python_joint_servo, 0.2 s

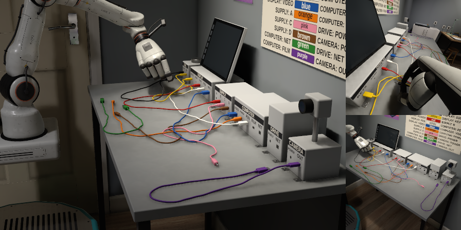R joints -23 12 103 -71 84 120, 639 51 847, 41 -3 -91, -7 -100 0, 0, tips 24 54 153, 27 79 157, 9 64 89, -14 61 79, -31 59 72. Torso joints 290. Base. Camera 189 -1816 1327, 23 92 -31, 97 -24 -1
arm.servo_j([-0.396, 0.214, 1.801, -1.239, 1.460, 2.093])
arm.gripper.move(0.000)
arm.move_thumb(0.024, 0.054, 0.153)
arm.move_index(0.027, 0.079, 0.157)
arm.move_middle(0.009, 0.064, 0.089)
arm.move_ring(-0.014, 0.061, 0.079)
arm.move_little(-0.031, 0.059, 0.072)
torso.move(0.290)
base.move(0.000, 0.000, 0.000)

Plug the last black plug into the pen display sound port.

arm.servo_j([-0.396, 0.213, 1.802, -1.240, 1.459, 2.092])
arm.move_thumb(0.026, 0.065, 0.149)
arm.move_index(0.029, 0.065, 0.148)
arm.move_middle(0.009, 0.065, 0.087)
arm.move_ring(-0.015, 0.061, 0.078)
arm.move_little(-0.031, 0.060, 0.071)
